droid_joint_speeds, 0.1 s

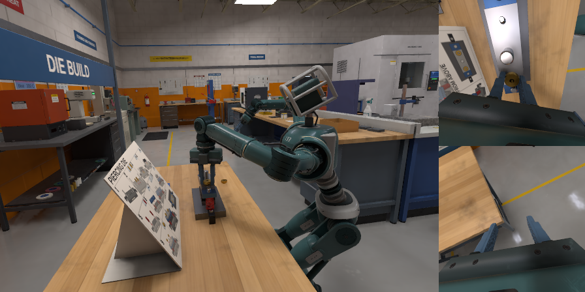R joints 0 119 25 122 -74 59 34, 442 -296 186, 63 11 -77, 18 -98 1, 62. L joints 130 72 -108 98 -75 107 -60, 407 407 119, 1 0 -100, -100 -6 -1, 28. Torso joints 267. Base. Camera 130 1196 445, 27 -94 -23, -96 -27 -4

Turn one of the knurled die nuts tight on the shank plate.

[0.00, 0.00, 0.00, 0.00, 0.00, 0.00, 0.00, 0.44, -0.17, 0.02, 0.21, 0.00, -0.04, 0.05, -1.97, 1.00, 0.000, 0.000, 0.000, 0.00]
